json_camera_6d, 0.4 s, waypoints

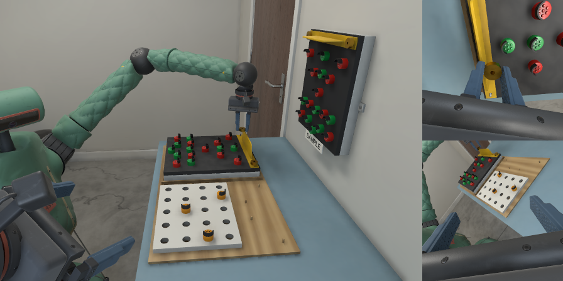R -157 101 381, 34 2 94, 78 55 -29, 110. L 123 -50 1124, -1 91 41, -97 -10 22, 26. Base. Camera 561, 1 -91 -41
{"right": {"position": [-0.157, 0.101, 0.381], "rotation": [0.521, -0.836, -0.176, 0.782, 0.549, -0.294], "gripper": 0.110}, "left": {"position": [0.123, -0.050, 1.124], "rotation": [-0.242, 0.393, -0.887, -0.970, -0.104, 0.219], "gripper": 0.026}, "base": [0.000, 0.000, 0.000]}

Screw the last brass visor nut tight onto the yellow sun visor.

{"right": {"position": [-0.157, 0.101, 0.381], "rotation": [0.521, -0.835, -0.175, 0.782, 0.550, -0.294], "gripper": 0.110}, "left": {"position": [0.127, -0.082, 1.209], "rotation": [0.073, 0.409, -0.910, -0.997, 0.025, -0.069], "gripper": 0.020}, "base": [0.000, 0.000, 0.000]}
